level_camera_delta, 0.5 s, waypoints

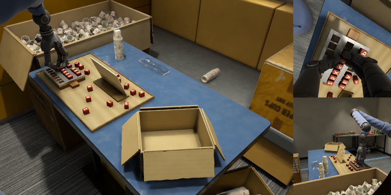R -459 676 1119, 6 100 4, 44 -7 90, 10, tips 0 -17 176, 15 10 175, -15 20 179. Base. Camera 1492, 0 62 78, 100 0 0

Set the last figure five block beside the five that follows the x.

R502499501500500500505t500498500i500503500m500502500 B500500500
